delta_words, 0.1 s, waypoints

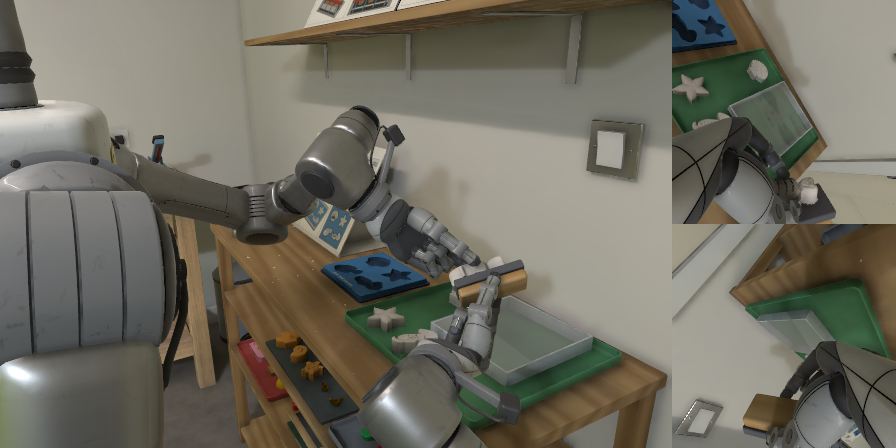R 194 291 581, 49 -59 64, 24 80 56, 20, tips 15 27 134, 16 76 135, 7 49 68, -11 46 61. L 173 268 625, 76 36 -55, -20 -67 -72, 15, tips 15 -29 133, 17 -72 136, 7 -48 68, -11 -47 60. Base. Camera 480, -1 31 95, 100 4 0

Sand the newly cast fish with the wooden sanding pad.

R right 1 up 1 away 2 tipaway 1 close 14t501533488i505468488m500500501r500500500 L right 36 up 9 near 2 tipaway 0 close 14t502472490i504533486r500500500 B500500500
